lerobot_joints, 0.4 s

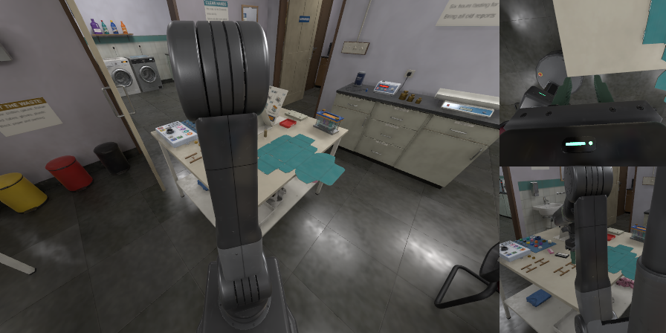R joints -9 17 93 0 69 -31, 467 -2 232, 0 0 -100, 64 -77 0, 40. Torso joints 443. Base. Head -4 40. Camera -85 -9 674, 76 -5 -64, -7 -100 0
{"j1.pos": -9.3, "j2.pos": 17.5, "j3.pos": 93.1, "j4.pos": -0.1, "j5.pos": 69.3, "j6.pos": -30.7, "grip.pos": 36, "t1.pos": 442.9, "forward.pos": 0.0, "left.pos": 0.0, "turn_left.pos": 0.0, "pan.pos": -4.0, "tilt.pos": 40.1}

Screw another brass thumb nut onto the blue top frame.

{"j1.pos": -9.3, "j2.pos": 17.5, "j3.pos": 93.1, "j4.pos": -0.1, "j5.pos": 69.3, "j6.pos": -30.6, "grip.pos": 36, "t1.pos": 442.9, "forward.pos": 15.4, "left.pos": 70.4, "turn_left.pos": -7.9, "pan.pos": -3.9, "tilt.pos": 40.1}
